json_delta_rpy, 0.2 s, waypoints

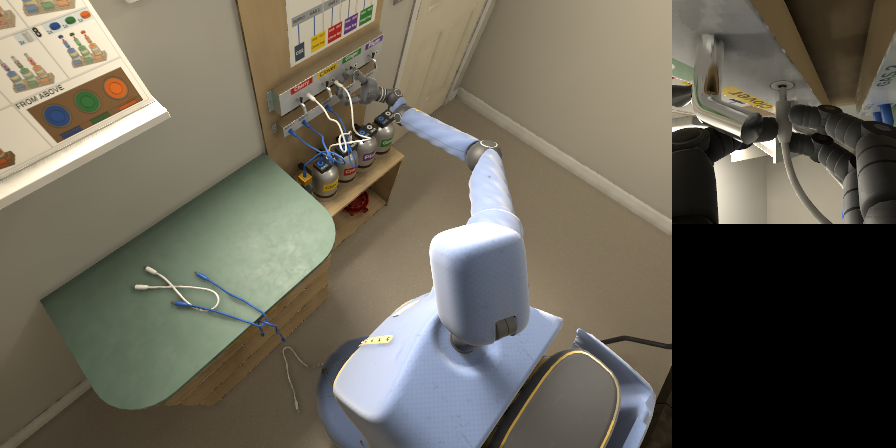R 944 -604 1027, 55 77 32, -10 44 -89, 6, tips 0 -16 158, 15 14 161, -15 12 160. Base. Camera 152 232 1950, 32 -36 -88, -69 -72 5

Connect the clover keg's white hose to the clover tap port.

{"arm": {"position": {"x": 3.9, "y": 0.2, "z": 0.5}, "rotation": {"roll": 0.0, "pitch": 0.1, "yaw": -0.1}, "grip": 0.00, "thumb": {"thumb_x": 0.0, "thumb_y": 18.0, "thumb_z": -11.0}, "index": {"index_x": 0.0, "index_y": -17.0, "index_z": -10.0}, "middle": {"middle_x": 0.0, "middle_y": -15.0, "middle_z": -9.0}}, "base": {"forward": 0.1, "left": 0.0, "turn_left": 0.0}}
